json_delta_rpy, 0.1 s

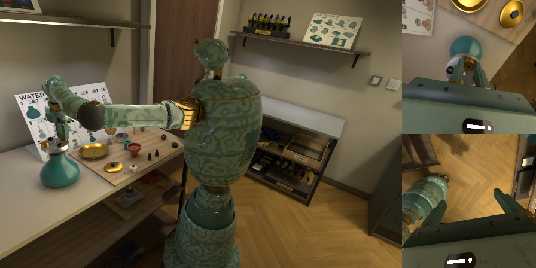R 191 -569 175, 0 0 -100, 0 -100 0, 110. L 522 475 206, 0 0 -100, -99 -14 0, 25. Base. Camera -384 918 716, 44 -78 -44, -83 -54 13

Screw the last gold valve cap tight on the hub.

{"left": {"position": {"x": 0.1, "y": 0.0, "z": 0.0}, "rotation": {"roll": -0.1, "pitch": 0.3, "yaw": -10.8}, "grip": 0.00}}
